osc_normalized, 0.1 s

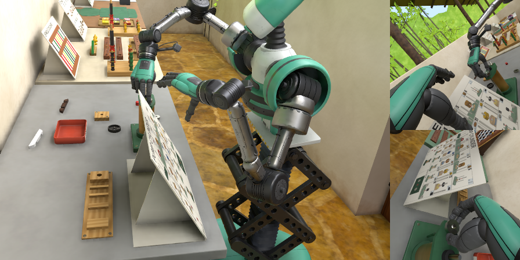R 473 -56 1011, -1 0 -100, 29 96 0, 24, tips 14 27 124, 24 67 125, 6 66 125, -10 41 58, -22 41 52. L 410 205 1118, 31 -52 -80, -41 69 -60, 96, tips 15 12 123, 21 -106 124, 4 -106 125, -13 -107 122, -28 -104 102. Base. Camera 578 1174 1536, -20 -87 -46, -98 19 7

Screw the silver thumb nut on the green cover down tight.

[-0.001, 0.000, -0.007, -0.002, 0.004, -0.224, 0.79, 0.000, 0.005, -0.006, -0.001, -0.005, -0.006, -0.002, -0.012, -0.007, 0.000, 0.000, 0.000, 0.000, 0.000, 0.000, 0.000, 0.000, 0.000, 0.000, 0.000, 0.000, -1.00, 0.000, 0.000, 0.000, 0.000, 0.000, 0.000, 0.000, 0.000, 0.000, 0.000, 0.000, 0.000, 0.000, 0.000, 0.000, 0.000, 0.000, 0.000]
